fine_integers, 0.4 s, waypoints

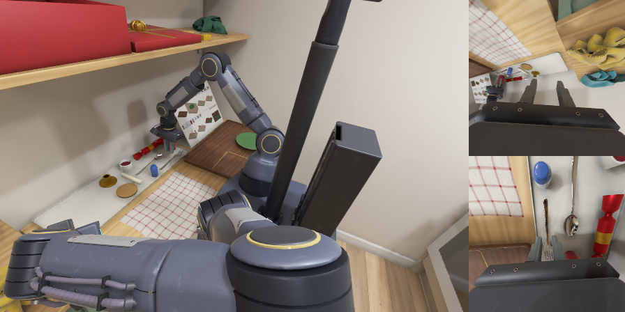R 540 -200 840, 0 2 -100, 100 2 1, 19. L 346 374 1009, 58 -38 -72, 54 84 0, 40. Base. Camera -40 505 1472, 26 -77 -58, -91 -39 11
54038,-20015,83977,-21970,-22311,-274,1881,34552,37376,100943,6764,22953,-2749,4000,0,0,0

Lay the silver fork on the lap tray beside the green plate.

54088,-19861,77671,-22376,-22038,45,1881,34539,37354,100957,6763,22947,-2764,4000,-15,9,0
